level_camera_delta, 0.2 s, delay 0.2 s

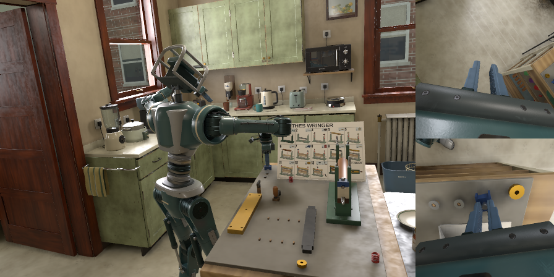R 277 598 1782, 0 100 0, 18 0 98, 12. L -14 269 2243, 59 76 27, 41 0 -91, 20. Base. Camera 655, -2 23 97, 100 10 0

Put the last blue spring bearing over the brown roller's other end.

R500403500500501500498 L500500500 B500500500
